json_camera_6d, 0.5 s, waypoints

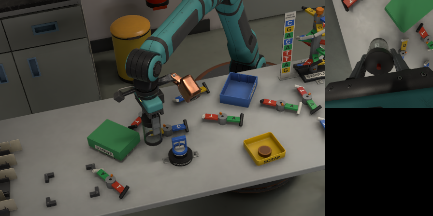R -33 49 1613, 9 75 65, -42 -57 71, 58. Camera 1253, -9 -75 -65
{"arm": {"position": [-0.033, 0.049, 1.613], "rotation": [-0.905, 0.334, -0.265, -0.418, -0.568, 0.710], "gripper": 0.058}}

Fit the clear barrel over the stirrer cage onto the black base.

{"arm": {"position": [0.024, 0.040, 1.614], "rotation": [-0.666, 0.531, -0.524, -0.741, -0.390, 0.547], "gripper": 0.048}}
